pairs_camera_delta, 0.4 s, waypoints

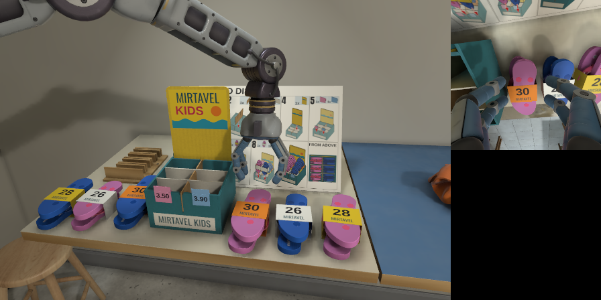R 83 57 757, 0 97 25, 96 8 -29, 65, tips 19 -41 147, 18 40 146, -18 40 147, -18 -40 146. Base. Camera 475, -4 -91 -41

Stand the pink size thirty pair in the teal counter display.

position x=-4 y=+59 z=+25 rotation rx=+0.0 ry=+0.0 rz=+0.0 grip=+1 thumb thumb_x=+0 thumb_y=+0 thumb_z=+0 index index_x=+0 index_y=+0 index_z=+0 middle middle_x=+0 middle_y=+1 middle_z=+0 ring ring_x=+0 ring_y=+0 ring_z=+0 | base forward=+0 left=+0 turn_left=+0.0
